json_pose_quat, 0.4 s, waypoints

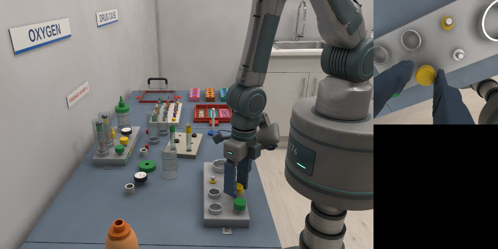R 412 109 60, -1 0 -100, -83 -55 1, 40. Base. Camera 722 763 549, -22 -89 -40, -97 24 -2
{"arm": {"position": [0.412, 0.109, 0.060], "rotation": [0.002, 0.881, -0.473, -0.002], "gripper": 0.040}, "base": [0.000, 0.000, 0.000]}

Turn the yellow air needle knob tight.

{"arm": {"position": [0.413, 0.108, 0.060], "rotation": [0.002, 0.903, -0.430, -0.003], "gripper": 0.027}, "base": [0.001, -0.001, 0.000]}
